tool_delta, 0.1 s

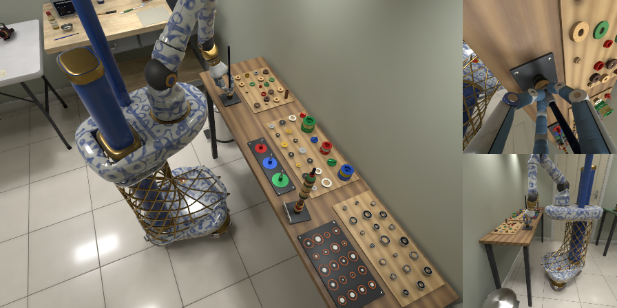R -33 921 1068, 34 92 -17, 84 -38 -39, 10, tips 0 1 142, 17 12 149, -12 11 148. Base. Camera 1760, -1 81 59, 100 1 0

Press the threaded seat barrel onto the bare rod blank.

R499506499501499500490t500499502i494498498m504498499 B500500500
